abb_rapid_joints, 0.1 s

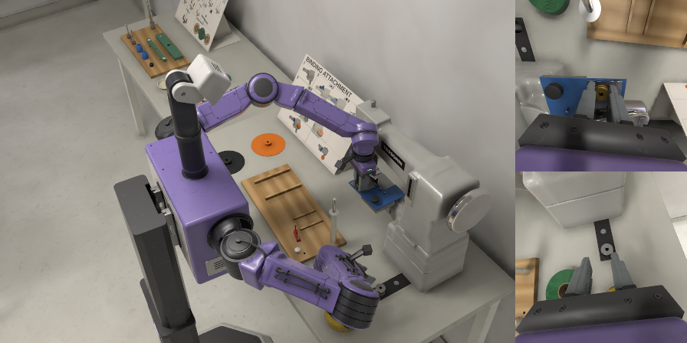R joints 96 60 42 129 -4 64 86, 456 -224 117, 64 3 -77, 4 -100 0, 34. L joints 107 3 49 63 105 77 -161, 591 35 214, 0 0 -100, 8 100 0, 22. Torso joints 825. Base. Camera -204 -1096 1627, 26 67 -70, 91 -42 -6
T_ROB_R: MoveAbsJ [96.4,59.5,41.6,129.2,-4.4,64.4,86.2], vmax, fine, tool0;
T_ROB_R: g_MoveTo 34.5;
T_ROB_L: MoveAbsJ [106.9,3.2,49.0,62.9,104.6,76.9,-161.2], vmax, fine, tool0;
T_ROB_L: g_MoveTo 22.5;
Set_torso [824.9];
Set_base [0.0,0.0,0.0];

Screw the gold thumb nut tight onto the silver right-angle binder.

T_ROB_R: MoveAbsJ [96.4,59.5,41.6,129.2,-4.5,64.5,86.2], vmax, fine, tool0;
T_ROB_L: MoveAbsJ [107.3,3.1,48.5,63.3,105.2,76.5,-148.6], vmax, fine, tool0;
T_ROB_L: g_MoveTo 37.5;
